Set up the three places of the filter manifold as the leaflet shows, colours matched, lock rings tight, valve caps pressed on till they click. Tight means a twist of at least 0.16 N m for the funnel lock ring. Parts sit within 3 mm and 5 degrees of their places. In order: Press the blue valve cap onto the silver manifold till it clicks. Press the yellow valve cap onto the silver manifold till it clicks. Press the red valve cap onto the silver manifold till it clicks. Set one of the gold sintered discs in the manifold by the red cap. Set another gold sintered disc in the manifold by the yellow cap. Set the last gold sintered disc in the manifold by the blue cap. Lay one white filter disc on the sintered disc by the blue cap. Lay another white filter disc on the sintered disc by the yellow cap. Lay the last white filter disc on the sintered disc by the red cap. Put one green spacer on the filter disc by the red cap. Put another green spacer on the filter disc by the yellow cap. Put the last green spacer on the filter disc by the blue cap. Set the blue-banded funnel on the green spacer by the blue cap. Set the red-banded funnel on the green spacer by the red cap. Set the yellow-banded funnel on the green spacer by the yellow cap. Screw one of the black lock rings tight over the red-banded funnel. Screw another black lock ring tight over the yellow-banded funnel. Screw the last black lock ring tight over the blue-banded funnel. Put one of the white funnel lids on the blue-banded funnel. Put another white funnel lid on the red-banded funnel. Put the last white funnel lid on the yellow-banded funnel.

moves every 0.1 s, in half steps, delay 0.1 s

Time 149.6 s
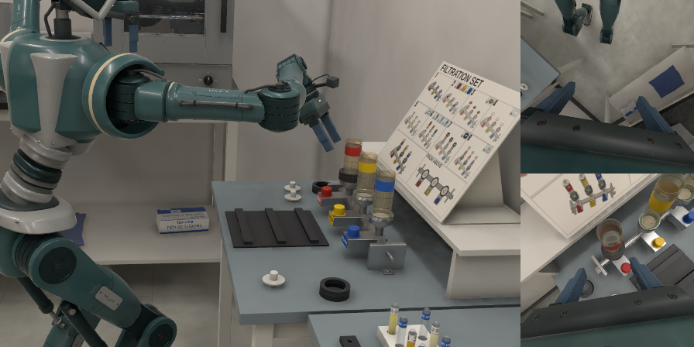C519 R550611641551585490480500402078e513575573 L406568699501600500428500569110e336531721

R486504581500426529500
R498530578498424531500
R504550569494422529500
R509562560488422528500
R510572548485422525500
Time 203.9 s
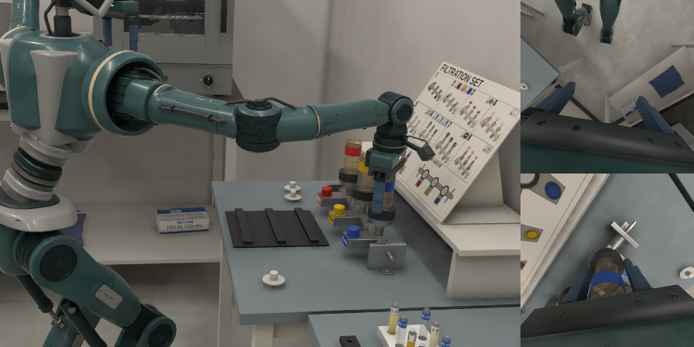C519 R572626571499600501436501423058e503577542 L406568699500600500428500569110e336530721

R500500500500610500500
R500500500500610500500
R500500500500612500500
R500500500500612500500e501496498
R500500500500610500500
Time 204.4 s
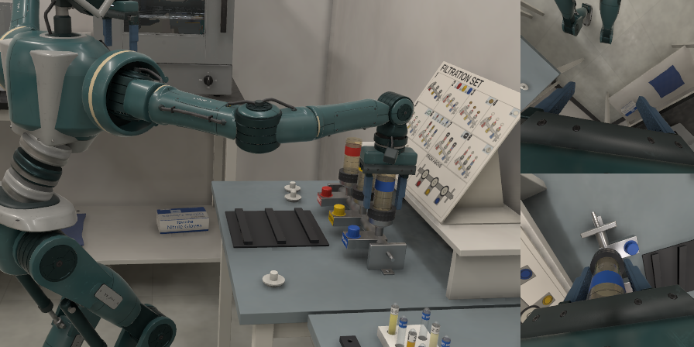C519 R572626571499600502401499515058e503577542 L406568699500600500428500569110e336530721

R500500500500602500500
R500500500500588500500
R500500500500562500500
R500500500500530500500
hold
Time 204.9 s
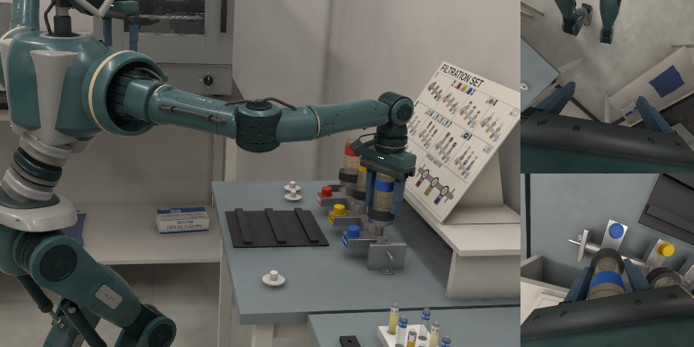C519 R572626571499600502439498579058e503577542 L406568699500600500428500569110e336530721

hold
R500500500500498500508
hold
hold
hold
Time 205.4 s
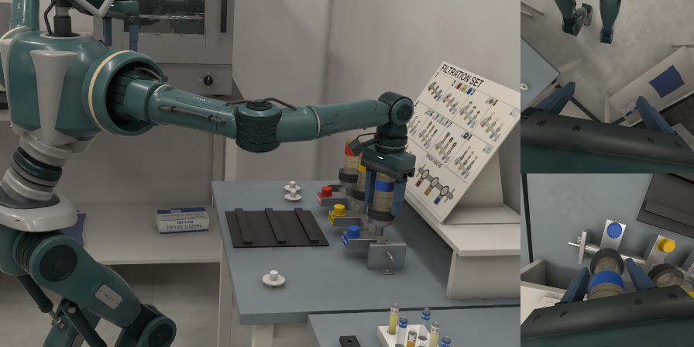C519 R572626571499600502439498579066e503577542 L406568699500600500428500569110e336530721

R500500500500494500500
R500500500500464500500
R500500500500430500500
R500500500500404500500
R500500500500394500500
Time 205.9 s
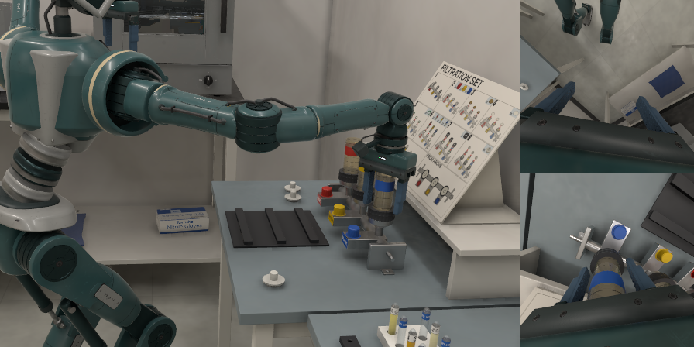C519 R572626571499600502415498553066e503577542 L406568699501600500428500569110e336530721

R500500500500390500500
R500500500500390500500
R500500500500388500500
R500500500500390500500
R500500500500390500500e499492496
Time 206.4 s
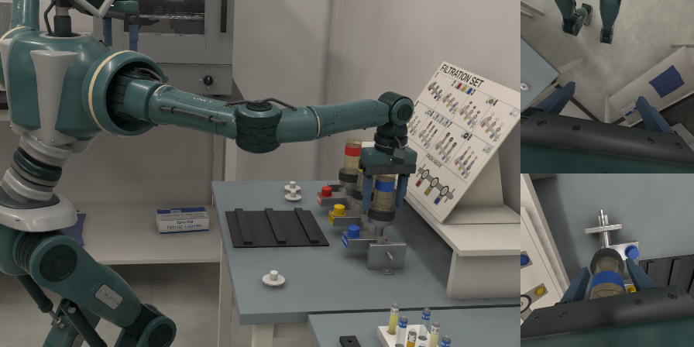C519 R572626571499600502410500456066e503577542 L406568699500600500428500569110e336530721

R500500500500388500500
R500498500500388500500
R500500500500388500500
R500500500500390500500
R500500500500390500500
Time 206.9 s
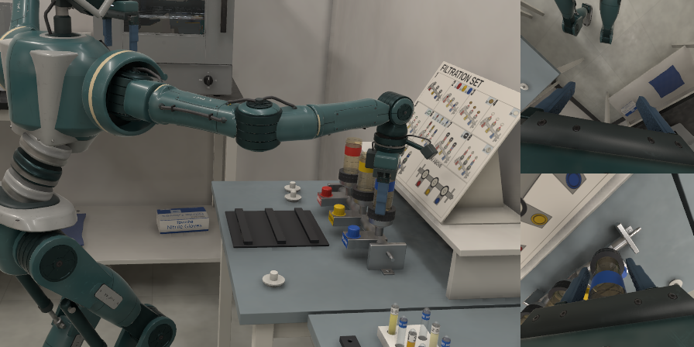C519 R572626571499600501491501400066e503577542 L406568699500600500428500569110e336530721

R500500500500388500500
R500500500500388500500
R500500500500388500500
R500498500500390500500
R500498500500390500500
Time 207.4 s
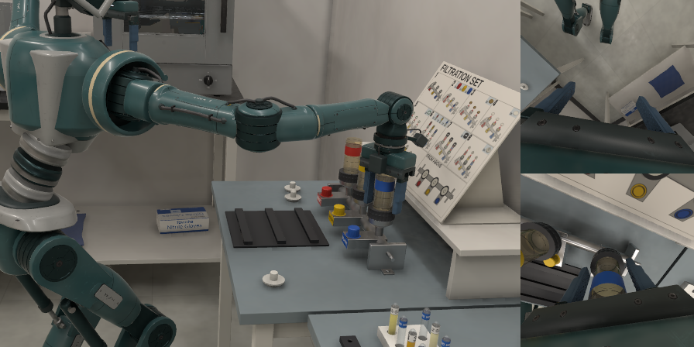C519 R572626571499600501581501442066e503577542 L406568699500600500428500569110e336530721

R500500500500390500500
R500500500500398500500
R500500500500412500500
R500500500500448500500
hold
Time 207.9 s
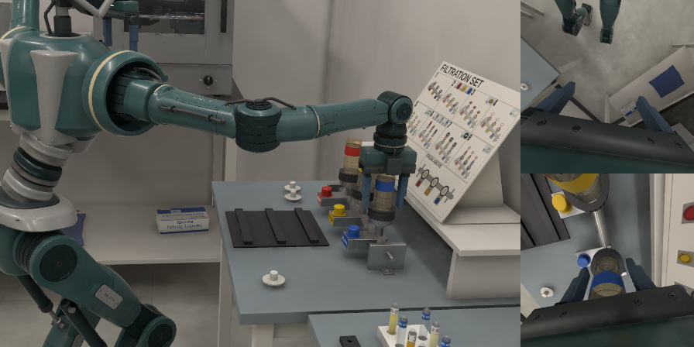C519 R572626571500600501596500527066e503577541 L406568699500600500428500569110e336530721

R500500500499498502500
hold
R500500500500500500500
hold
hold
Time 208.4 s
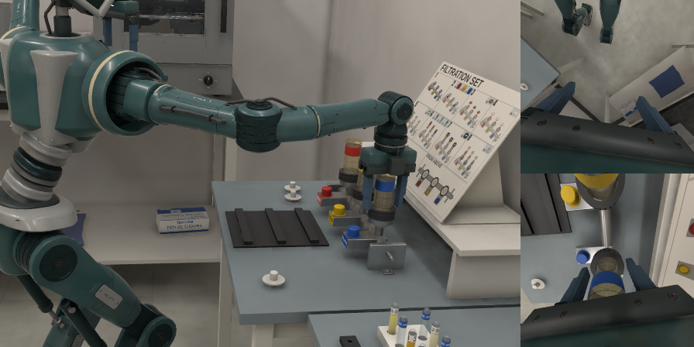C519 R572626571499600501595500530066e503577542 L406569699500600500428500569110e336530721

R500500500500500500490
hold
hold
hold
R500500500500506500500
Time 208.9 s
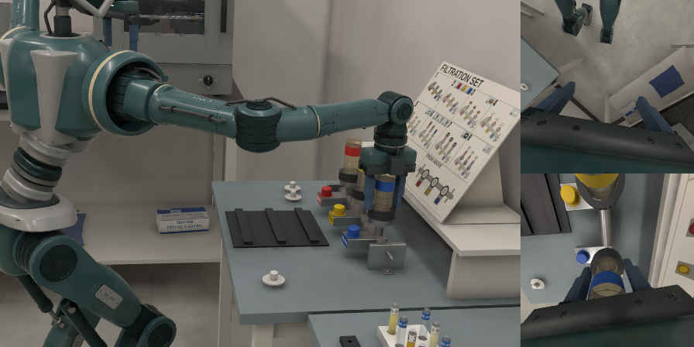C519 R572626571499600501595500531058e503577542 L406568699500600500428500569110e336530721

R500500500500536500500
R500500500500570500500
R500502500500594500500
R500502500500606500500
R500500500500610500500e501494498
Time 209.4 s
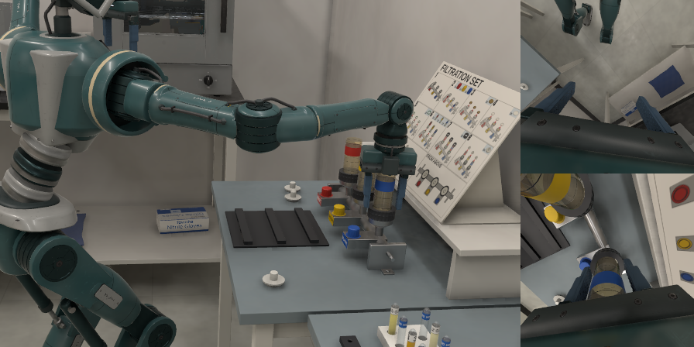C519 R572626571499600501597501477058e503577542 L406568699500600500428500569110e336530721

R500500500500612500500
R500500500501612498500
R500500500501612498500
R500500500500612500500
R500500500500610500500
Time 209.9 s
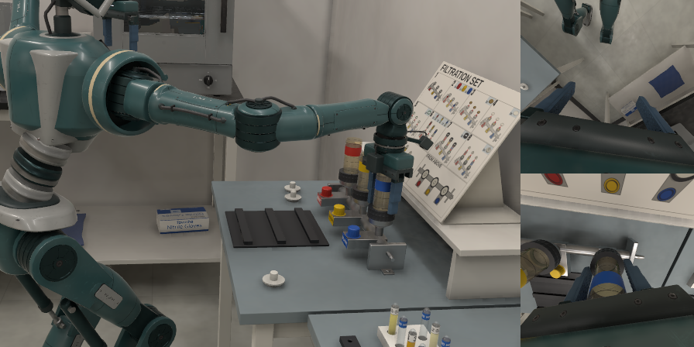C519 R572626571500600501529501404058e503577542 L406569699500600500428500569110e336530721

R500500500500610500500
R500500500500612500500
R500500500500612500500
R500498500500612500500
R500498500500612500500
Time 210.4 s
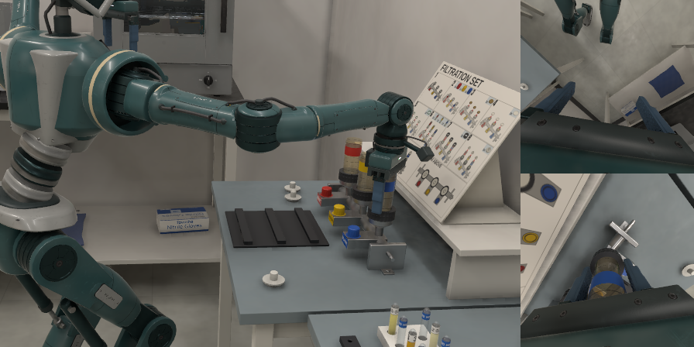C519 R572626571499600501433500426058e503577542 L406569699500600500428500569110e336530721

R500500500500610500500
R500502500500610500497
R500502500500604500500
R500502500500564500500
hold
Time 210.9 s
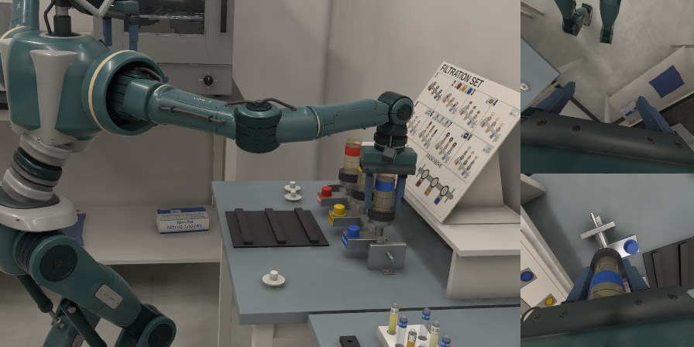C519 R572626571499600501401499513053e503577542 L406568699501600500428500569110e336530721

hold
R500500500500500500517
R500500500500498500500
R500496500500482500500
R500492500498464499500
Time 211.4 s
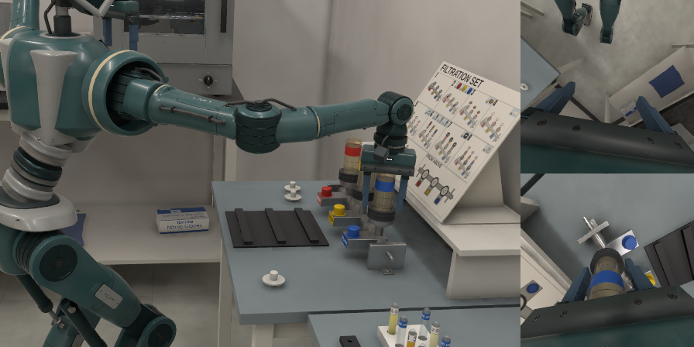C519 R572626571499600501401499515070e503577542 L406569699500600500428500569110e336530721

R500490500494444500500
R500492500488428499500
R502494499481422495500
R502498499476420489500
R502500499477420485500
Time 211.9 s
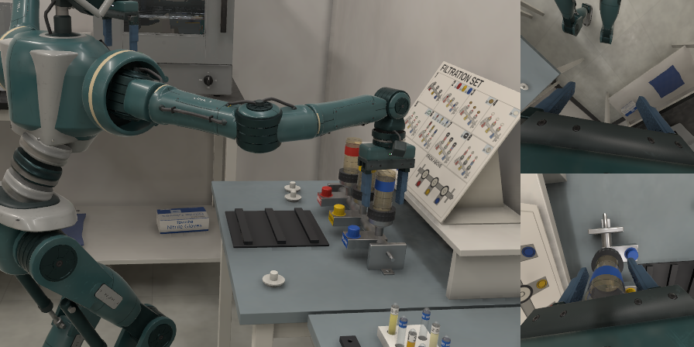C519 R572624571505599491410500457070e503577541 L406568699500600500428500569110e336530721

R502500499479420484500
R502500499482418481500
R502500501485418477500
R502498501490420477500
R503498503494420476500
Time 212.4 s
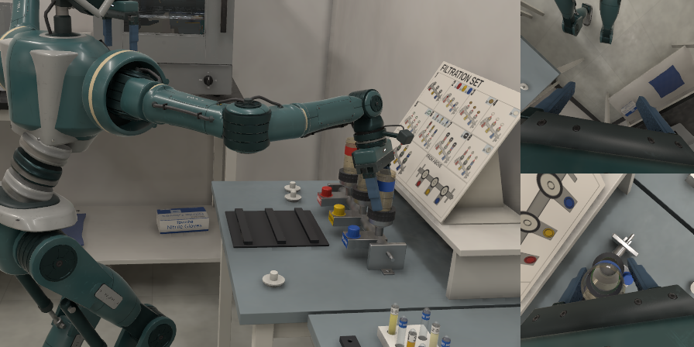C519 R572624571533594488464501407070e494573529 L406568699500600500428500569110e336530721

R503500503499420475500
R501502502501420473500e449478453
R501506504504424476500
R500514506508426479500
R501518502508432486500
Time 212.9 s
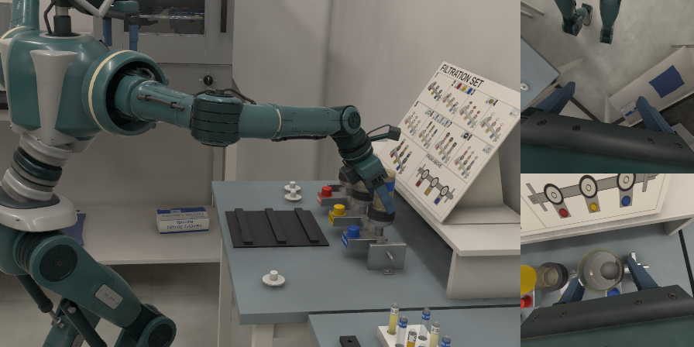C519 R573625572552583521536501407070e482568518 L406568699500600500428500569110e336530721

R500518500505436491500
R499518502501440496500
R499516504501450498500
R498512506502464501500
R497506503500480500500
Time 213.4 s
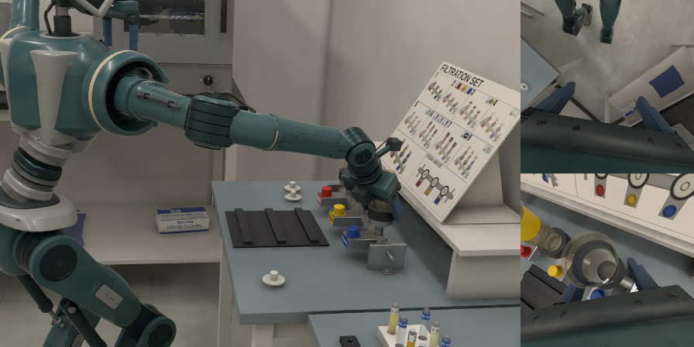C519 R573630572538579549578501437070e484571520 L406568699501600500428500569110e336530721

hold
hold
hold
R501500498500500500483
hold
hold
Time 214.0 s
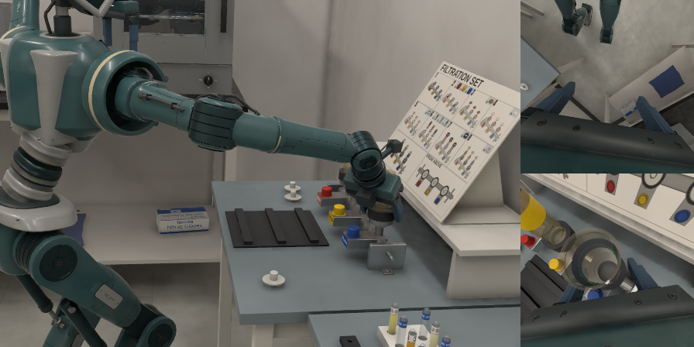C519 R573630573535578551581501442070e484571520 L406568699501600500428500569110e336530721

hold
hold
hold
hold
hold
R500500500500504500500
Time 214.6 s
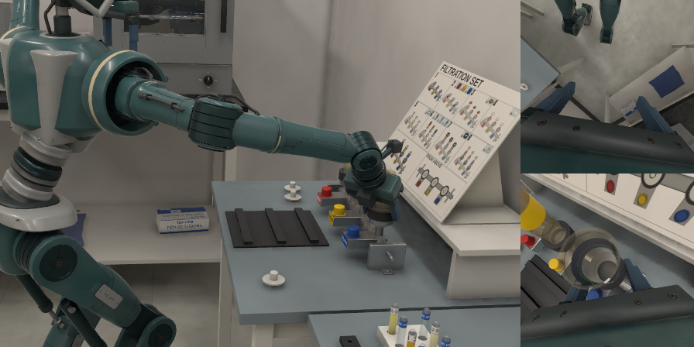C519 R573630573535579551581501442058e484571520 L406568699500600500428500569110e336530721

R500500500500518500500
R502500501500532500500
R502500499500538500500e488496491
R502500499500538500500
R502498499500538500500
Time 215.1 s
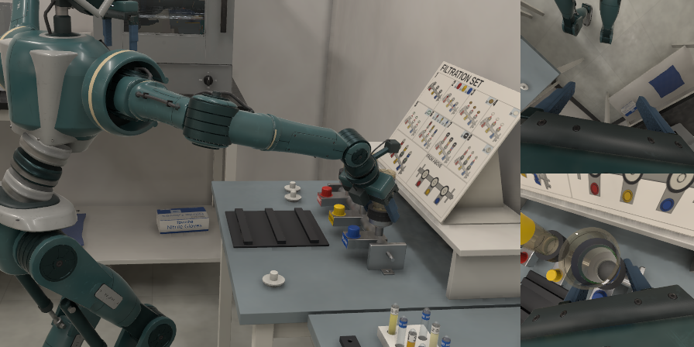C519 R573630572547579539563501422058e482569518 L406568699501600500428500569110e336530721

R502498499500538500500
R502498499500538500500
R501498498500538500500
R501498498500538500500
R501498498500538500500
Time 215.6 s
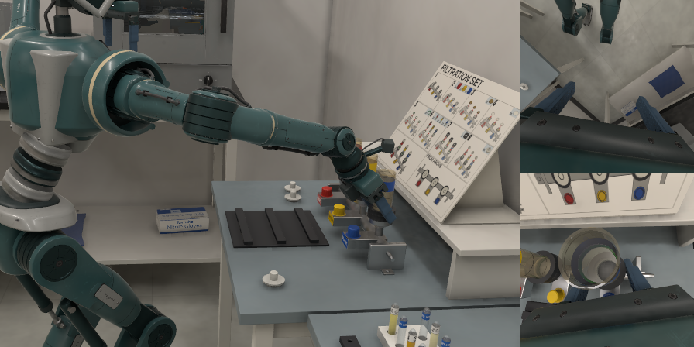C519 R573630571557579520532501405058e482567519 L406568699500600500428500569110e336530721

R501498498500536500500
R501498498500538500500
R501498498500538500500
R501498498500538500500
R501498498500536500500
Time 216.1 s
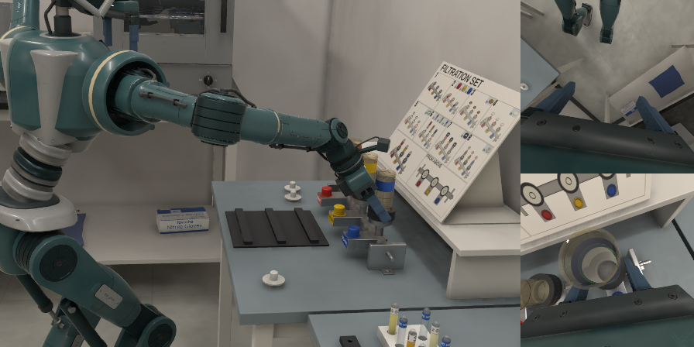C519 R573630571561580499497501400058e486569522 L406568699500600500428500569110e336530721

R501498498500538500500
R501498498500538500500
R501498498500538500500
R501498498500536500500
R501498498500536500500
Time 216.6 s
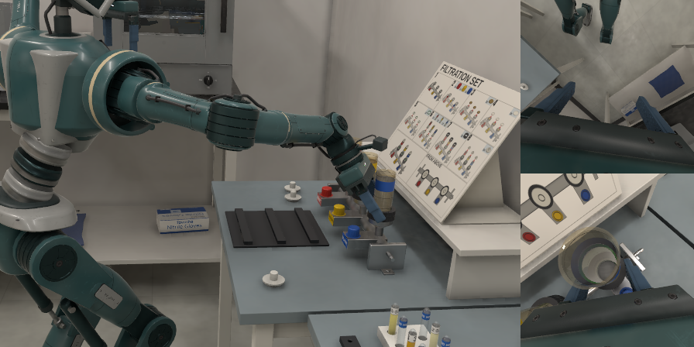C519 R573631570556580478463501407058e493573528 L406568699500600500428500569110e336530721

R501498498500538500500
R501498498500534500500
R500498500500520500500
hold
hold
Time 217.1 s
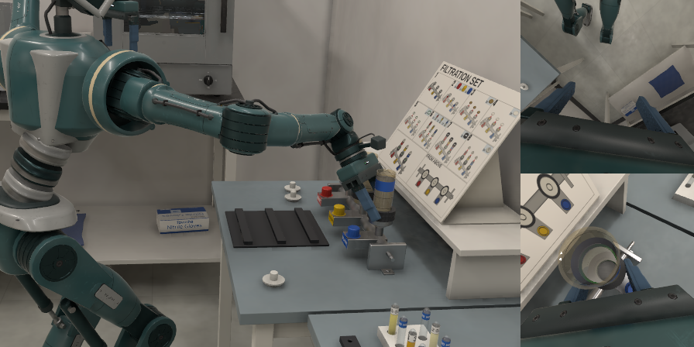C519 R573631570549580466443500418058e497576533 L406568699500600500428500569110e336530721

R500498500500498500512
hold
hold
R500502500500500500500
R500502500500494500500
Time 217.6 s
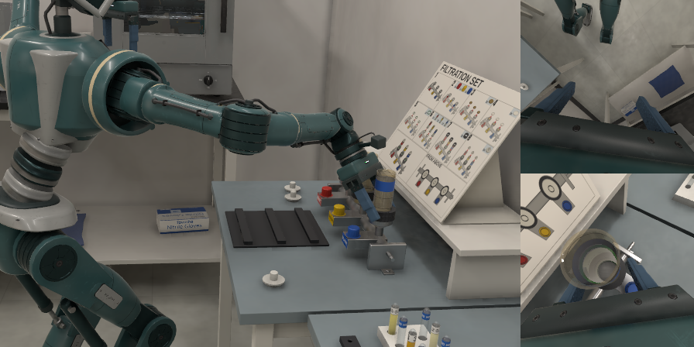C519 R573630570550580466443501418070e497576532 L406569699500600500428500569110e336530721

R499502502500478500500
R499500502500460500500
R501500502500438500500
R501500502500424500500
R499500504500418500500e452476456
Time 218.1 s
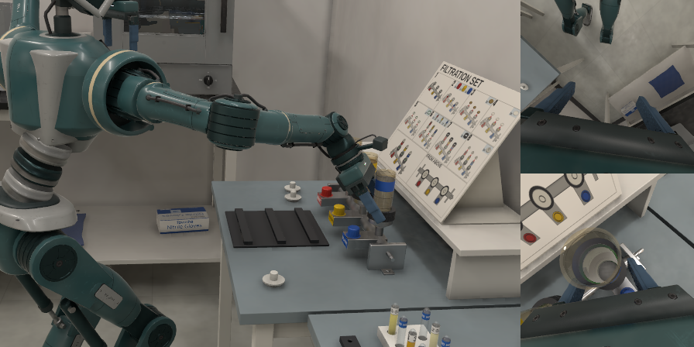C519 R573630571560579490483501401070e489570524 L406569699500600500428500569110e336530721

R499502504499418502500
R499500504500428500500e472478480
R499500502500436500500
R499498502500440500500
R499498504500442500500
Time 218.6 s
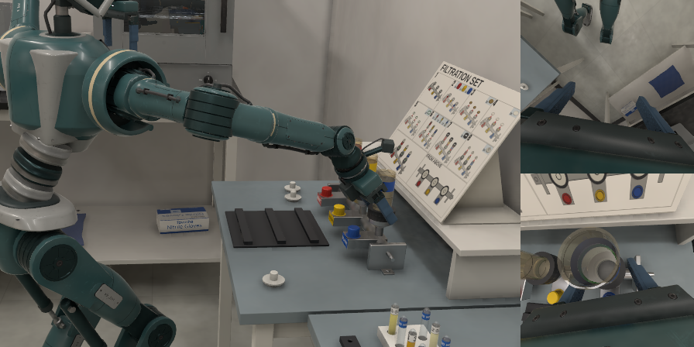C519 R573630572553580529546501411070e482566519 L406569699501600500428500569110e336530721

R499500504500442500500
R499500504500444500500
R497500505501452498500
R497500503501466498500
R498500501500482500500
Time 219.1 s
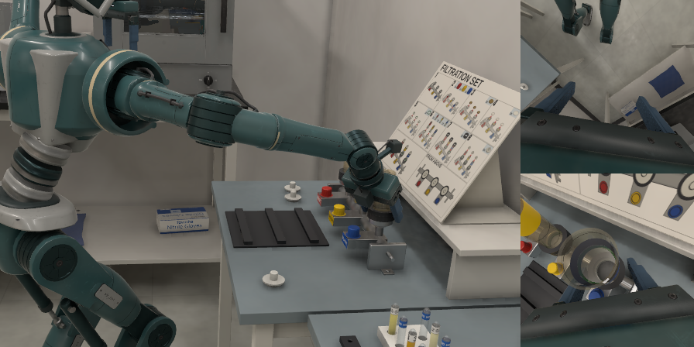C519 R573630572536578550580501440070e484570520 L406569699501600500428500569110e336530721

R499500502
hold
hold
R500500500500500500483
hold
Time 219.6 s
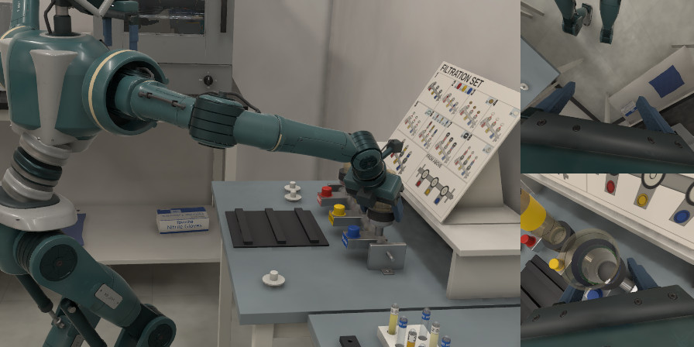C519 R573630573535578551582501442064e485570520 L406568699501600500428500569110e336530721

hold
hold
R500500500500506500500
R501500498500522500500
R501500498500534500500
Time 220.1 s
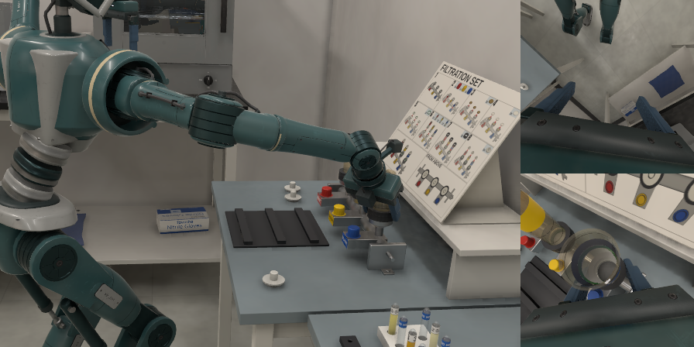C519 R573630573538579549577502437058e484569520 L406568699500600500428500569110e336530721

R501500498500536500500
R501500498500536500500
R501500498500538500500
R501500498500538500500e498494499
R501500498500538500500
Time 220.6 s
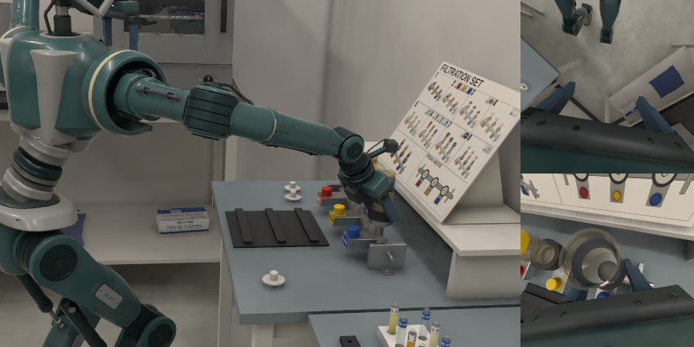C519 R573630572552579532551501414058e482565519 L406569699500600500428500569110e336530721

R501500498500538500500
R501500498500538500500
R501500498500538500500
R501498498500538500500
R501498498500538500500
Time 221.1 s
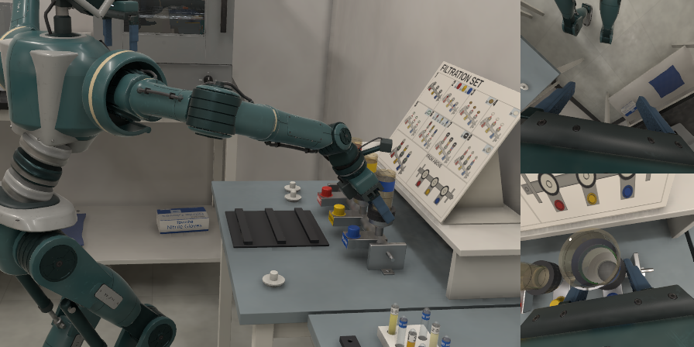C519 R573630571560579511517501402058e484566520 L406568699500600500428500569110e336530721

R501498498500538500500
R501498498500536500500
R501498498500536500500
R501498498500538500500
R501498498500538500500
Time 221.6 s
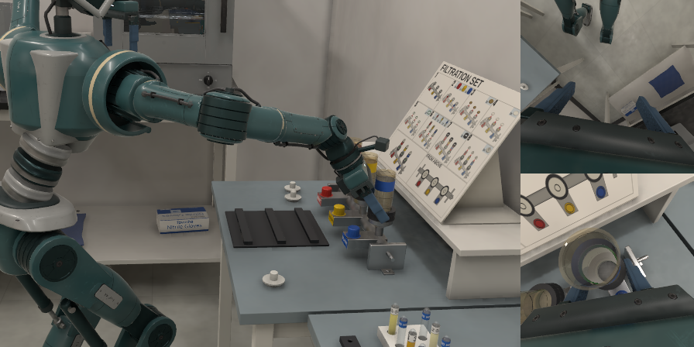C519 R573630571560580490482501402058e489570524 L406568699500600500428500569110e336530721

R501498498500538500500
R499498498500538500500
R499498498500536500500
R498498499500536500500
R498498499500532500500
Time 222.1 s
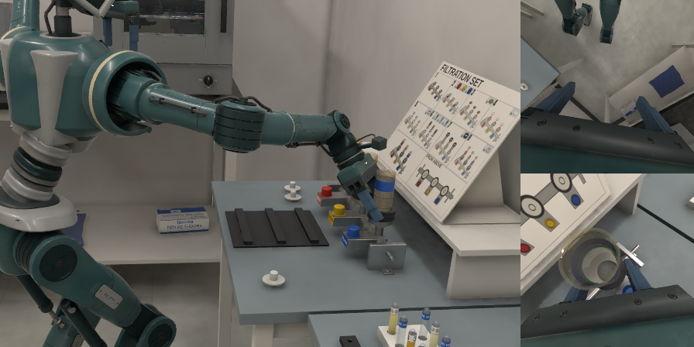C519 R573630570552580470450501414058e495575531 L406568699500600500428500569110e336530721

R500498500500518500500
hold
hold
hold
R500498500500500500512
hold
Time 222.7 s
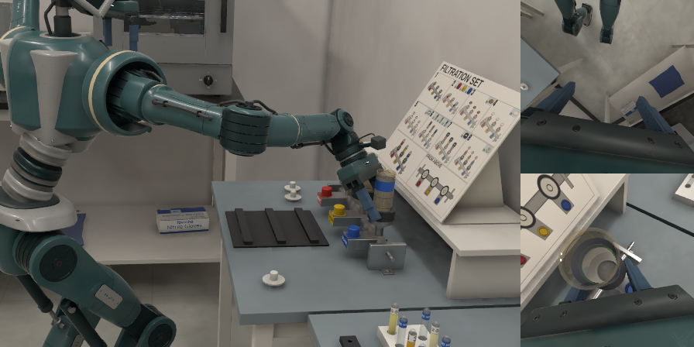C519 R573630570550580466443501418060e497576533 L406568699500600500428500569110e336530721

hold
hold
R499502502500492500500
R499502502500478500500
R500500500500460500500
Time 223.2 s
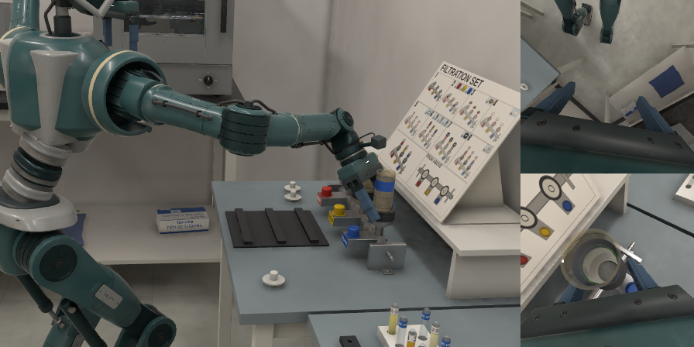C519 R573630570551580468446501416070e496575531 L406569699500600500428500569110e336530721

R501500502500440500500
R501500504500426500500
R499500504500422500500e453466458
R499500504500422500500
R499500504500428500500
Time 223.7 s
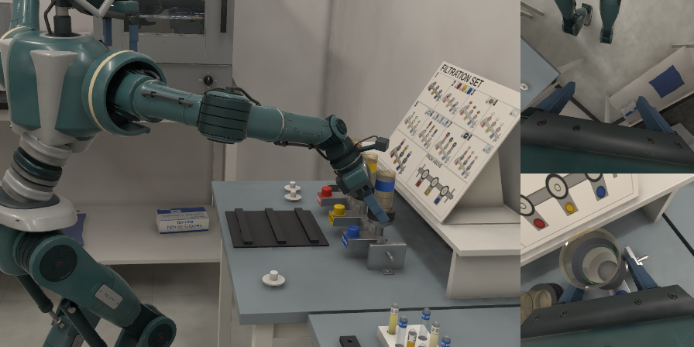C519 R573630571561579503504501400070e485567521 L406568699501600500428500569110e336530721

R499500502500436500500
R501498502500448500500
R499500502500460500500
R499500502500478500500
R499498502500492500500
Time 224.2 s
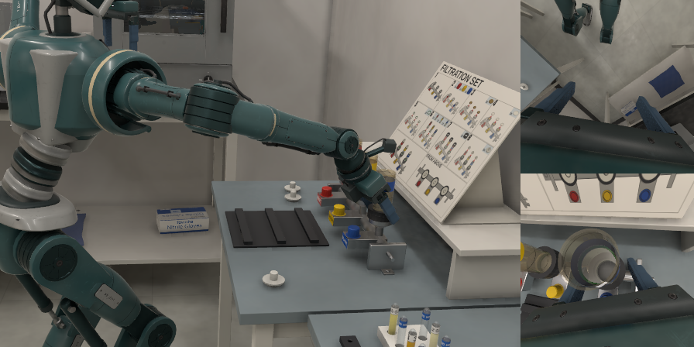C519 R573630572552579532550502413070e482565519 L406569699500600500428500569110e336530721

R499500502
hold
R500500500500500500483
hold
hold
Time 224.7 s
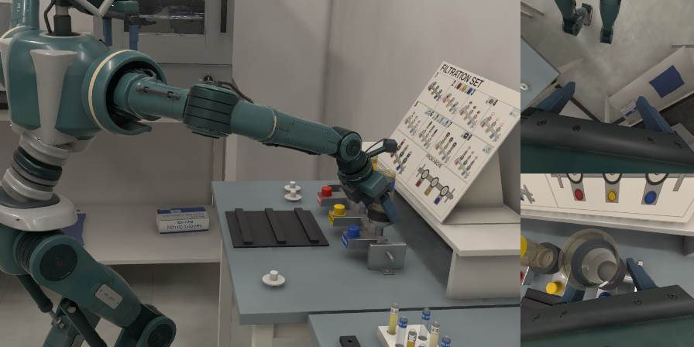C519 R573630572552579532551502414059e482565519 L406568699501600500428500569110e336530721

R500500500
R500500500500502500500
R500500500500514500500
R501500498500530500500
R501500498500538500500
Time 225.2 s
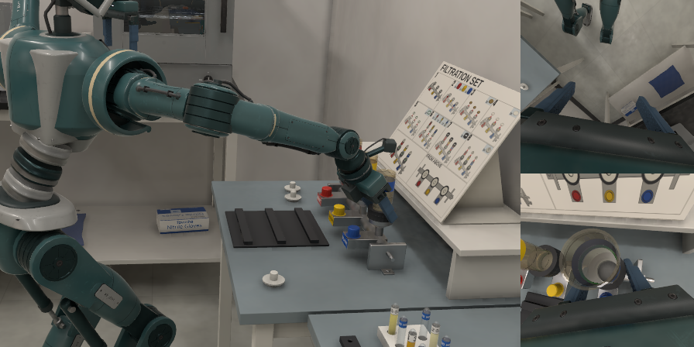C519 R573630572555579526541501409059e482564519 L406568699500600500428500569110e336530721

R501500498500538500500
R501500498500538500500
R501500498500538500500
R501500498500538500500
R501500498500538500500
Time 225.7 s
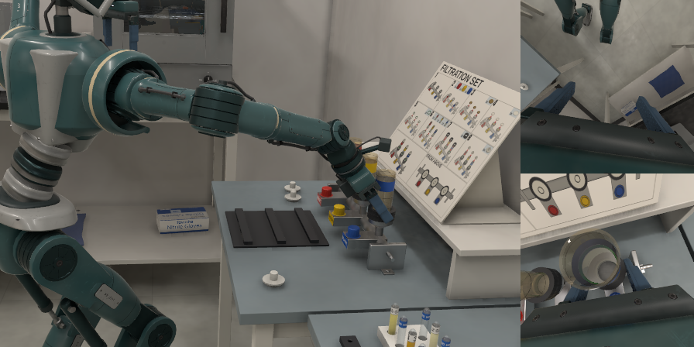C519 R573630571561579505507501400059e485566521 L406568699500600500428500569110e336530721

R501500498500540500500
R501500498500540500500
R501500498500540500500
R501500498500540500500
R501500498500540500500
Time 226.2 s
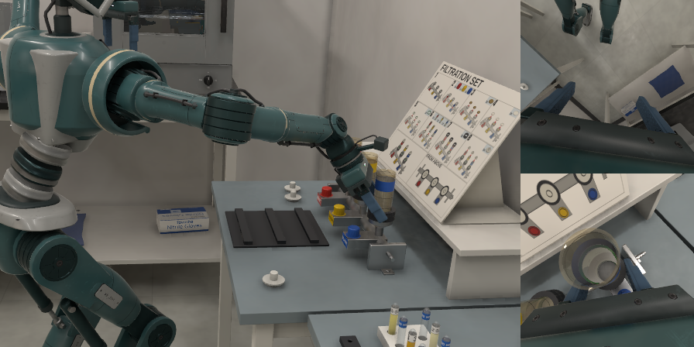C519 R573630570558580484473501404059e491571526 L406568699500600500428500569110e336530721

R499500498500540500500
R498500499500530500500
R498500501500514500500
R498500501500506500500
R498500501
